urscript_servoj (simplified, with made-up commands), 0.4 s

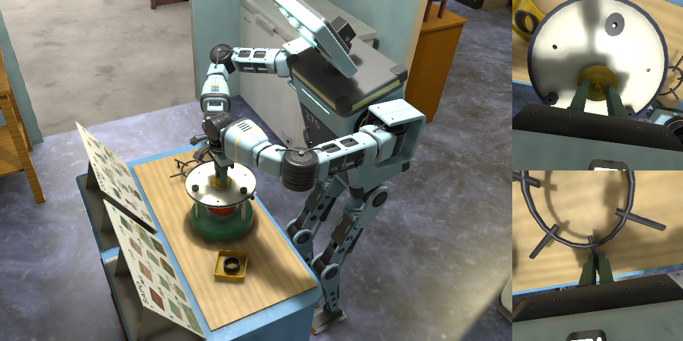R joints 96 55 -105 116 72 -71 64, 392 -260 36, 0 0 -100, 1 -100 0, 7. L joints 110 11 -92 86 -87 89 -105, 481 0 207, 0 0 -100, 2 -100 0, 31. Torso joints 474. Base. Camera 937 1118 1247, -36 -68 -64, -89 45 2
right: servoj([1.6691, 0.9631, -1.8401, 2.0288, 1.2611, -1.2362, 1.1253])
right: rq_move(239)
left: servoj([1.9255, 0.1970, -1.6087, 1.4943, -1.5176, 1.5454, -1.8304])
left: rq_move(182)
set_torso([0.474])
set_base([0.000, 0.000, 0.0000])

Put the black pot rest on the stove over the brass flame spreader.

right: servoj([1.6830, 0.9728, -1.8304, 2.0461, 1.2742, -1.2534, 1.1271])
right: rq_move(255)
left: servoj([1.9361, 0.2003, -1.6001, 1.4999, -1.5088, 1.5561, -1.8278])
